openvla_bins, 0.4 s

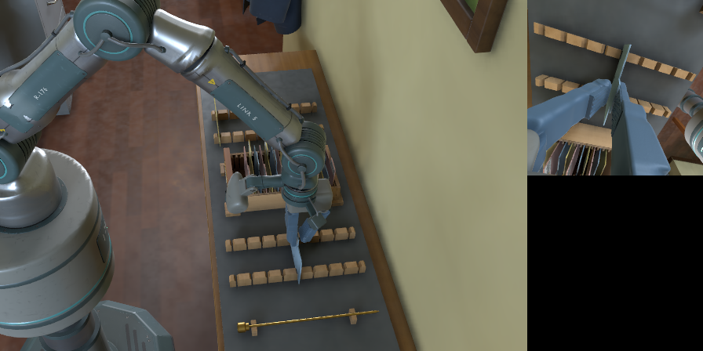R 65 125 1191, -2 69 73, -99 8 -10, 8. Base. Camera 1041, 1 -69 -73

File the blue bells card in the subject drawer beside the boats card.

128 128 128 128 128 128 0 128 128 128
